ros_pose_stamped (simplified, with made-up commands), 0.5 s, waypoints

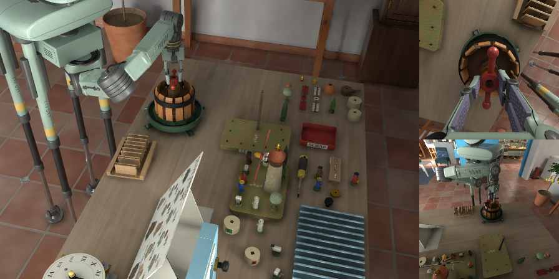R 437 262 206, 0 0 -100, -65 -76 0, 34. Base. Camera 1572 -805 1251, -49 56 -66, 74 67 2
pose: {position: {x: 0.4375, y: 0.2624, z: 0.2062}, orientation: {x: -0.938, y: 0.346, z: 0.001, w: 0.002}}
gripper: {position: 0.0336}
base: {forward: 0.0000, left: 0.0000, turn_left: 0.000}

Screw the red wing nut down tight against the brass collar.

pose: {position: {x: 0.4403, y: 0.2623, z: 0.2082}, orientation: {x: -0.938, y: 0.348, z: 0.000, w: 0.002}}
gripper: {position: 0.0458}
base: {forward: 0.0002, left: -0.0004, turn_left: 0.000}
